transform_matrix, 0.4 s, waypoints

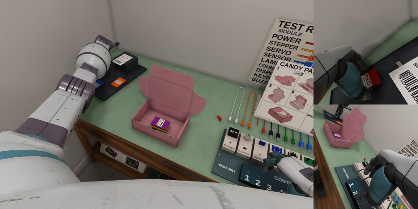R 599 -90 965, 17 13 -98, 58 79 21, 60, tips 21 18 153, 30 98 155, 5 98 154. L 666 972 834, 0 0 -100, 8 -100 0, 58, tips 22 -19 153, 30 -97 154, 6 -98 154. Base. Camera 167 28 1558, 51 46 -72, 68 -74 1
right matrix: -0.796 0.581 0.169 0.599 0.602 0.787 0.134 -0.090 -0.055 0.208 -0.977 0.965; gripper: 0.060; thumb: 0.021 0.018 0.153; index: 0.030 0.098 0.155; middle: 0.005 0.098 0.154
left matrix: 0.997 0.075 -0.001 0.666 0.075 -0.997 -0.002 0.972 -0.001 0.002 -1.000 0.834; gripper: 0.058; thumb: 0.022 -0.019 0.153; index: 0.030 -0.097 0.154; middle: 0.006 -0.098 0.154
base: 0.000 0.000 0.000

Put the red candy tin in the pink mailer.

right matrix: -0.796 0.581 0.169 0.599 0.602 0.787 0.134 -0.090 -0.056 0.208 -0.976 0.965; thumb: 0.021 0.017 0.153
left matrix: 0.997 0.075 0.001 0.666 0.075 -0.997 0.000 0.969 0.001 0.000 -1.000 0.820; thumb: 0.021 -0.019 0.153; index: 0.029 -0.097 0.154
